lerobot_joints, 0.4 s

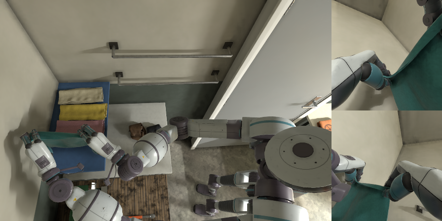R joints 82 2 -51 87 -51 -81 59, 894 47 1436, 86 -42 -28, 25 -13 96, 0, tips 20 44 154, 27 61 154, 6 59 154. L joints 92 22 -44 51 -35 19 94, 1079 106 1434, 77 -58 -28, -22 17 -96, 0, tips 21 -45 154, 33 -62 155, 6 -59 154. Torso joints 524. Base. Camera 551 304 2227, 3 -49 -87, -98 -21 8
{"right_j1.pos": 82.4, "right_j2.pos": 2.0, "right_j3.pos": -50.6, "right_j4.pos": 86.8, "right_j5.pos": -50.5, "right_j6.pos": -81.1, "right_j7.pos": 58.6, "right_grip.pos": 0, "right_thumb_x.pos": 20.4, "right_thumb_y.pos": 44.1, "right_thumb_z.pos": 153.7, "right_index_x.pos": 27.2, "right_index_y.pos": 61.2, "right_index_z.pos": 154.3, "right_middle_x.pos": 6.2, "right_middle_y.pos": 58.9, "right_middle_z.pos": 154.0, "left_j1.pos": 92.2, "left_j2.pos": 21.6, "left_j3.pos": -43.6, "left_j4.pos": 51.1, "left_j5.pos": -35.0, "left_j6.pos": 19.0, "left_j7.pos": 94.0, "left_grip.pos": 0, "left_thumb_x.pos": 21.4, "left_thumb_y.pos": -44.8, "left_thumb_z.pos": 154.3, "left_index_x.pos": 33.0, "left_index_y.pos": -62.1, "left_index_z.pos": 154.9, "left_middle_x.pos": 6.1, "left_middle_y.pos": -59.0, "left_middle_z.pos": 153.8, "t1.pos": 524.3, "forward.pos": 0.0, "left.pos": 0.0, "turn_left.pos": 0.0}

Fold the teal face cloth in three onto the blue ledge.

{"right_j1.pos": 81.9, "right_j2.pos": 0.6, "right_j3.pos": -50.4, "right_j4.pos": 86.4, "right_j5.pos": -50.2, "right_j6.pos": -82.3, "right_j7.pos": 57.9, "right_grip.pos": 0, "right_thumb_x.pos": 24.3, "right_thumb_y.pos": 73.5, "right_thumb_z.pos": 142.7, "right_index_x.pos": 28.8, "right_index_y.pos": 42.5, "right_index_z.pos": 146.5, "right_middle_x.pos": 6.8, "right_middle_y.pos": 51.2, "right_middle_z.pos": 150.0, "left_j1.pos": 92.7, "left_j2.pos": 23.9, "left_j3.pos": -47.0, "left_j4.pos": 52.5, "left_j5.pos": -35.2, "left_j6.pos": 18.3, "left_j7.pos": 97.3, "left_grip.pos": 0, "left_thumb_x.pos": 24.3, "left_thumb_y.pos": -76.6, "left_thumb_z.pos": 141.4, "left_index_x.pos": 28.1, "left_index_y.pos": -42.8, "left_index_z.pos": 145.6, "left_middle_x.pos": 6.8, "left_middle_y.pos": -51.9, "left_middle_z.pos": 149.7, "t1.pos": 524.2, "forward.pos": -0.3, "left.pos": 0.2, "turn_left.pos": 0.0}
